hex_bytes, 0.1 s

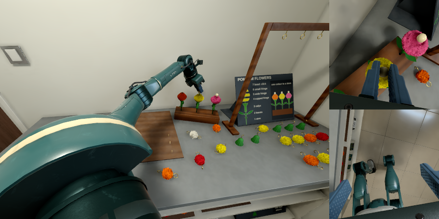R 380 123 -5, 0 100 0, 58 0 -82, 110. L 209 294 681, 53 81 25, 44 -1 -90, 15. Base. Head 55 32. Camera 497, 0 54 84, 100 0 0

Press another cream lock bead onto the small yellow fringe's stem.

8008008008008008000007F37F681C800800800FFF800800800800800
